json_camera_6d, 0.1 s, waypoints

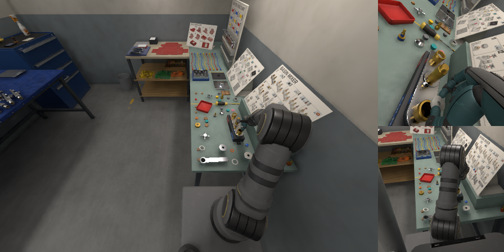R 330 9 790, -9 67 74, 30 -69 66, 9, tips 15 23 91, 15 53 92, 5 38 54. Base. Head 0 50. Camera 1516, 0 -64 -77
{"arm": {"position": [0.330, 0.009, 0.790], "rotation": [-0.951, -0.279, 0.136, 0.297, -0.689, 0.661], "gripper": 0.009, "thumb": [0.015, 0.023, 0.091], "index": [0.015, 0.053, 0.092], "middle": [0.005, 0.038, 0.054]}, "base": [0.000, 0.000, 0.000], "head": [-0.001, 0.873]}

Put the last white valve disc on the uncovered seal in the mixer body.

{"arm": {"position": [0.329, 0.025, 0.808], "rotation": [-0.949, -0.286, 0.130, 0.296, -0.676, 0.675], "gripper": 0.000, "thumb": [0.014, 0.026, 0.089], "index": [0.016, 0.048, 0.090], "middle": [0.005, 0.038, 0.054]}, "base": [0.000, 0.000, 0.000], "head": [-0.005, 0.875]}
